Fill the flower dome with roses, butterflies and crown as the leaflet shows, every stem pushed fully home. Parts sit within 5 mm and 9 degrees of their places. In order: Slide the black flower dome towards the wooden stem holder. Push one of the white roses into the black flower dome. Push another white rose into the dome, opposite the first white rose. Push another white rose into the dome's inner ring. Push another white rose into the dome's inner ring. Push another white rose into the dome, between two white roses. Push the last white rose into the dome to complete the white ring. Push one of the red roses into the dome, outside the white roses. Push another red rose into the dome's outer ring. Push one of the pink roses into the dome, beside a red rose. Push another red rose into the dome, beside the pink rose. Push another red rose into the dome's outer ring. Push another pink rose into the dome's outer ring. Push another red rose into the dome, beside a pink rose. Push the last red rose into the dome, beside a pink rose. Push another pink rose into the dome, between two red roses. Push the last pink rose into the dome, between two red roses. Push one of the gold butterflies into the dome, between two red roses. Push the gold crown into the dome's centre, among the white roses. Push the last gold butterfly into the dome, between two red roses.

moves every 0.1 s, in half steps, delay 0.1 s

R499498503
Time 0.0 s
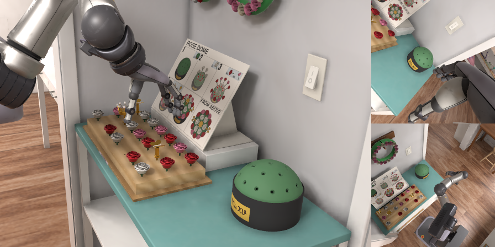C523 R484577443500600500583500555081t513490603i518589604m503590605r489590602e441515494

B499496501
B498487504
R499500498 B496474508
B495462512
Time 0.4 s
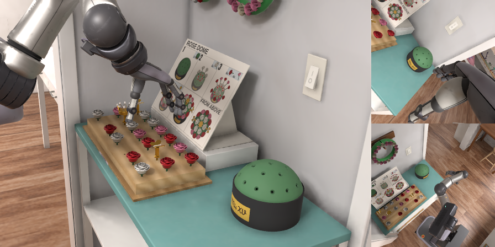C523 R486576442500600500583500556081t513490603i518589604m503590605r489590602e442515492

B494452515
B492445517
B491440519
B492438520
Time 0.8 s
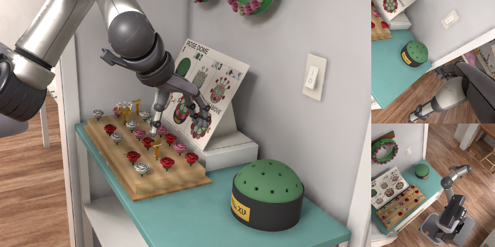C523 R496577428500600500581500559081t513490603i518589604m503590605r489590602e451515477

B492439519
B493444518
B493451516
B494459513
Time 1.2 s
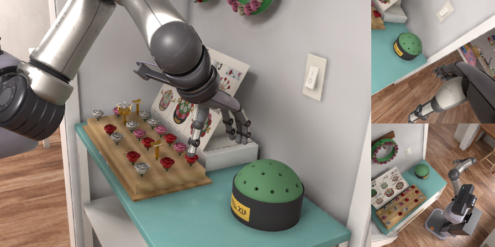C523 R512577411500600500577500564081t513490603i518589604m503590605r489590602e463515459

R494496507 B496470509
B498483505
hold
hold
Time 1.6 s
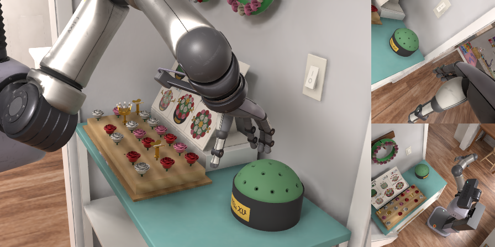C523 R521577403500600500575500566081t513490603i518589604m503590605r489590602e470515449

hold
hold
hold
hold
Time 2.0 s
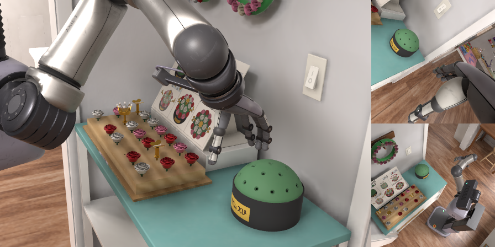C523 R520576405500600500575500566081t513490603i518589604m503590605r489590602e470515449

hold
hold
Ri500501500
Rt500495498i500506497m500503498r500501500
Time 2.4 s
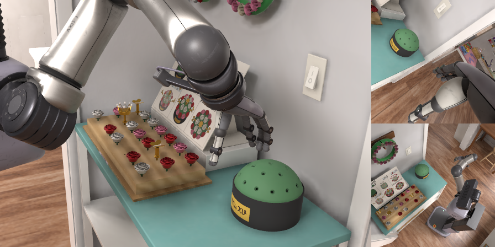C523 R520577404500600500575500566081t513490603i518589604m503590605r489590602e471515449

Rt500488494i500513493m500510495r500506497
Rt499484490i500517490m500515491r500510494
Rt499485489i500516488m500514490r500517489
Rt500490492i500512490m500510492r500512491
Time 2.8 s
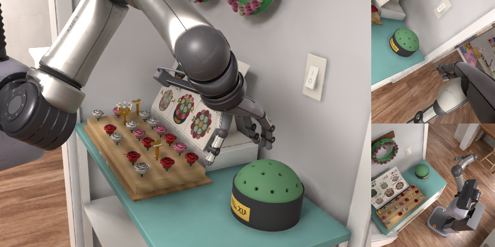C523 R521577404500600500575500566081t512479598i518598600m503599600r489595599e471515449

Rt501495495i500508492m500507494
Rt501498497i500503496r500505495
hold
R498502501
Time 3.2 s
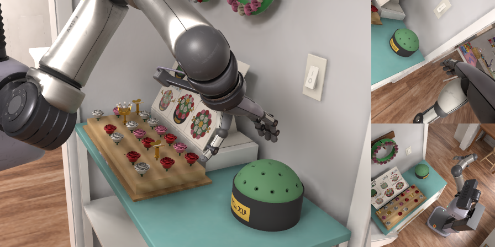C523 R521577404500600500575500566081t513469590i518610590m503610591r489609589e471515449

R498514501e502516499
R498532501e502534499
R499546503e500548500
R499550503e500550500
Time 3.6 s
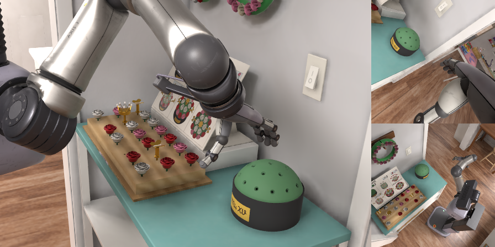C523 R520581404500600500575500566081t513469589i518610589m503610591r489611588e471518449

R499544503e499548498
R498528501e499532498
R498510501
hold
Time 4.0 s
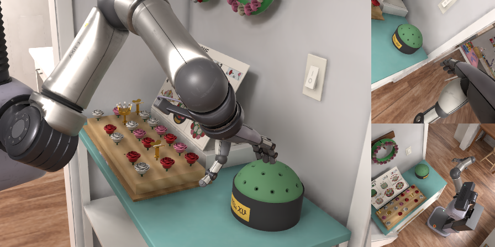C523 R521588404500600500575500566081t513469589i518610589m503610591r489611588e471526449

hold
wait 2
R501500502
R507504501497500499500
R521512504494498496500e506502498
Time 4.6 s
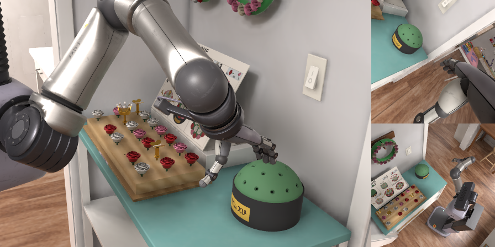C523 R521588404500600500575500566081t513469589i518610589m503610591r489611588e471526449

R540522508491496493500e507504497
R559530513487494490500e510504494
R575538519484494487500e515508494
R589546529481494484500e517508495
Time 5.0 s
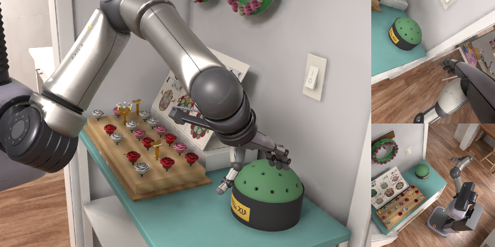C523 R529592405504600494574501568081t513469589i518610589m503610591r489611588e472527448

R603550542479496480500e519510494
R614554557479496476500e520510492
R619554575482498473500e522512491
R617554593486502471500e522514491
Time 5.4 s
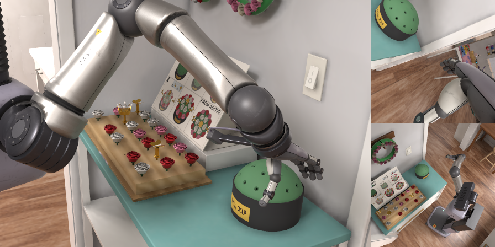C523 R549602412516597482572501570081t513469589i518610589m503610591r489611588e476529447

R610550611491506471500e522514491
R599544628495512472500e522514491
R583536641499516477500e522514491
R563528649503522481500e521514489
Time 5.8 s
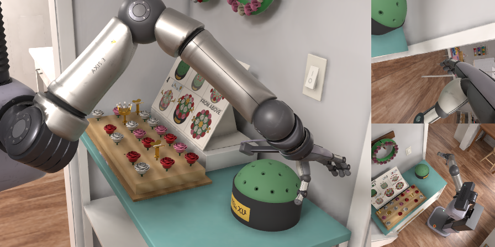C523 R569611432531592475574493566081t513469589i518610589m503610591r489611588e480532446

R540518652506528489500e520514490
R518510650510530498500
R498504643514532507500
R484502632515534516500
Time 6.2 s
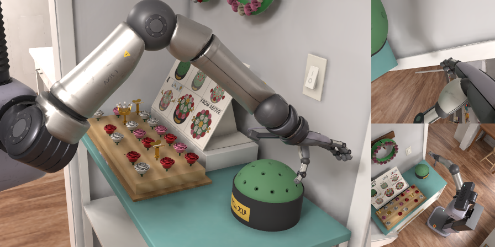C523 R577615459531591474584487552081t513469589i518610589m503610591r489611588e484534443

R472498617515534522500
R461492602516534528500e527528493
R454484588518530534500e526528485
R449476570518528538500e527526481
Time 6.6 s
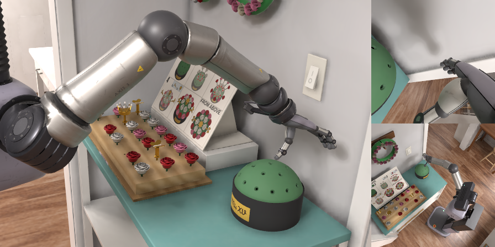C523 R571615480512597478595496532081t513469589i518610589m503610591r489611588e489539442

R445470557518524538500e521522483
R447468545515520537500e518518486
R450466535512516534500e516516487
R457468526510510530500e514514488
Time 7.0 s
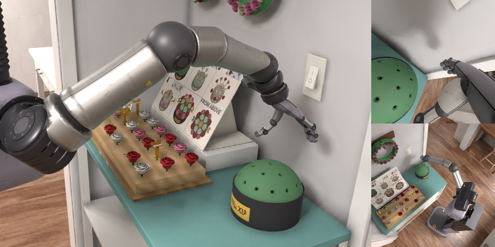C523 R561610490486598489597516518081t513469589i518610589m503610591r489611588e493543439

R464472519509508527500e511514491
R475478512508506519500
R481486508505502511500
R489492505502500506500
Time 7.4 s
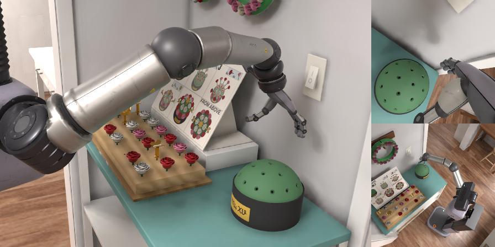C523 R555606494471596495594530514081t513469589i518610589m503610591r489611588e495545438

hold
hold
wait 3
R496496500
hold
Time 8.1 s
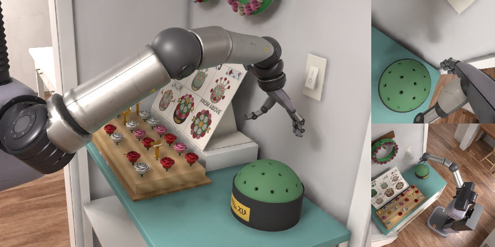C523 R555605494469595495594531515081t513469589i518610589m503610591r489611588e495545437

R496496500
hold
hold
R514536507
R530576516
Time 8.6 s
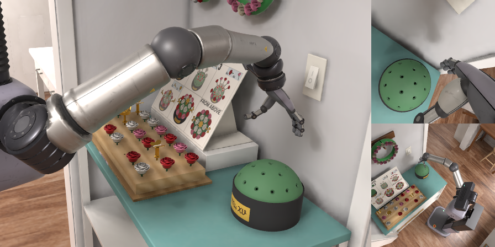C523 R554605494469595495594531515081t513469589i518610589m503610591r489611588e495545437

R543606521
R543610521499500498500
R525598514
R507582506
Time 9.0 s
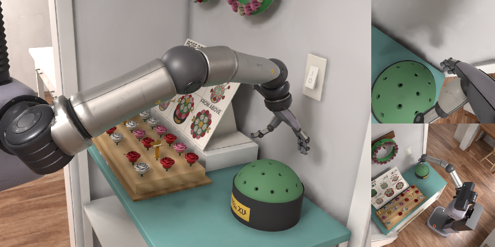C523 R560618496469595495594532515081t513469589i518610589m503610591r489611588e499557444

R494560500
R488542498
R480524497e503496490
R470510495e501482482
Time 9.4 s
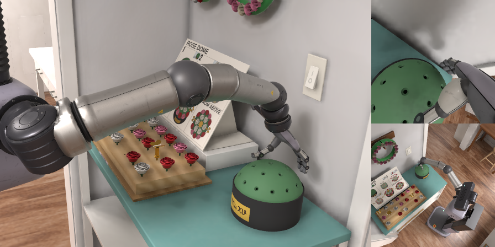C523 R562634498470595495594531515081t513469589i518610589m503610591r489611588e500562447

R452500494
R438496491
R425498490
R415502487i500495504m500492505
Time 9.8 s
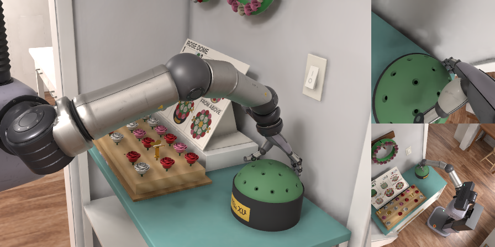C523 R557635497471595495594530515081t513469589i518613587m503616588r489612586e499557443

R408504486i499492507m500487508r501494505
R405506484i499490508m500485509r501493506
R407508484i499489509m500483510r501491507e480464489
R410510485i499488510m500481511r501490508e479466491
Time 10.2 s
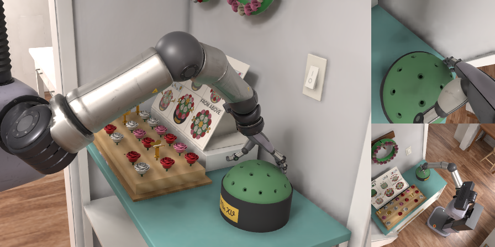C523 R544634495473596496595528515081t513469589i519616584m503620584r489617583e495546440

R415508483i498490507m499483509r500491507e480468493
R415508483i498491506m499483508e475468497
R409510483i498491506m499482509r500491506e475470502
R405514484i498491506m500482509r501491505
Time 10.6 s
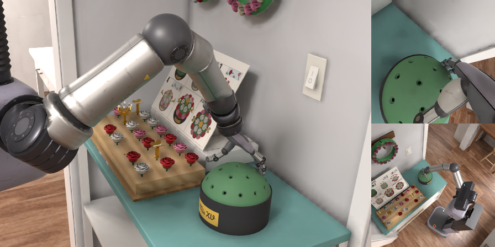C523 R533634493473596496595527516081t513469589i518611589m503615588r489613586e489538439

R410514485
R411514482m500482508
R411514482r502493505
R411514482i499493504m500482508
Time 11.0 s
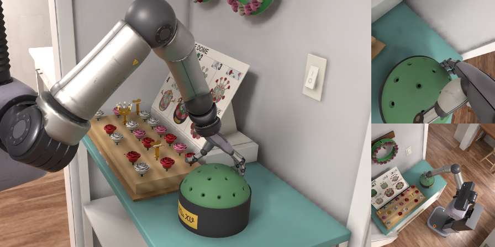C523 R518633491474596496595526516081t513469589i518609591m503613589r489611588e482532441

R425514485i499494504m500481508
R446512489
R483506496i498495503
R511494500m500482508r502494504e537518468
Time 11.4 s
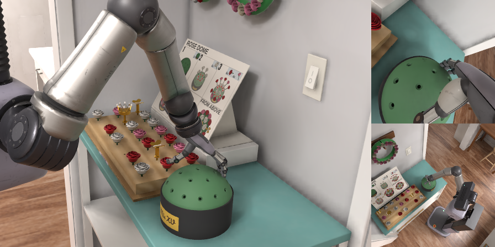C523 R508633490474596496595526516081t513469589i518608591m503612590r489610588e475527443

R523464504i499497502r502495503e537512448
R523430504i499500500r502498501e524502436
R516406502500502504500i501505497m500494503r499504497e504488436
R504406500i501505496m500510496r499506496e493484445
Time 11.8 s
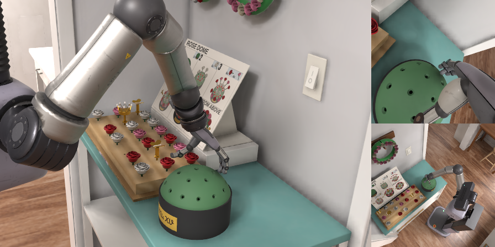C523 R511628490471596495594530515081t513469589i516604594m503595597r491605592e479528436

R498436501i501504497m500515494
R499468503m500513494r499503498
hold
hold
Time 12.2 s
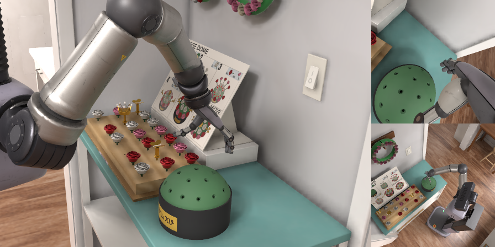C523 R512616490470595496594530514081t513469589i517609590m503606593r490610588e478526429

Rm500501499
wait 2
Ri501500501
Rt501504504i501495505m500497503r500493504
Rt501510509i502488510m501491508r500461509
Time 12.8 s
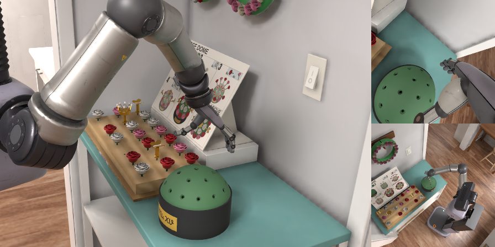C523 R512615490470595495594531514081t513469589i518610590m503610591r489611588e478526429

Rt500516512i502480513m502486511r501431490
Rt501515510i502487508m502484510r502436470
Rt502511506i500490505m501487507r502464463
Rt499506503i500496502
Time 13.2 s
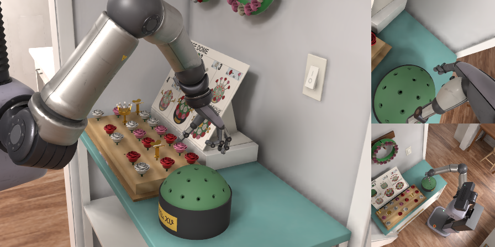C523 R512615490470595495594531514081t514483601i520593603m505597602r490544581e478526429

hold
Rr500500495
Re511508489
Re530524473
